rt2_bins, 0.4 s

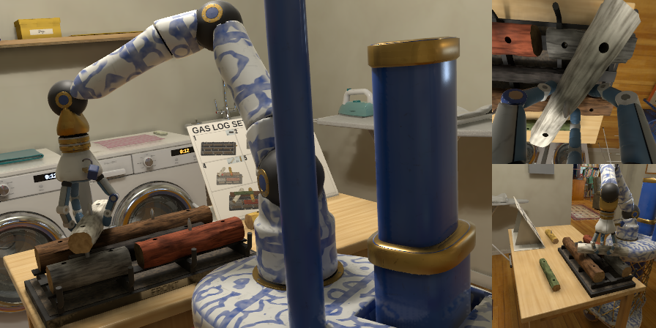R 482 136 148, -1 1 -100, 71 70 0, 50, tips 0 -38 147, 25 17 145, -25 17 145. Base. Camera -459 715 452, 64 -74 -20, -77 -64 -9

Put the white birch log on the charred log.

0 128 128 114 128 128 128 192 128 128 128 128 128 128 128 128 128 128 128 128
